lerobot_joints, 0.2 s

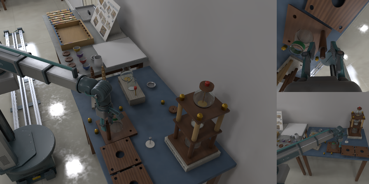R joints 54 90 140 155 1 -90 6, 498 -608 134, 1 1 -100, -87 -50 -2, 42. Torso joints 587. Camera 297 -1339 1011, 34 66 -67, 89 -46 -1
{"j1.pos": 53.9, "j2.pos": 90.4, "j3.pos": 140.3, "j4.pos": 154.9, "j5.pos": 0.9, "j6.pos": -90.5, "j7.pos": 6.2, "grip.pos": 43, "t1.pos": 587.2}

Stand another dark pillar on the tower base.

{"j1.pos": 53.8, "j2.pos": 93.9, "j3.pos": 140.7, "j4.pos": 155.1, "j5.pos": 0.9, "j6.pos": -94.0, "j7.pos": 6.3, "grip.pos": 43, "t1.pos": 587.2}
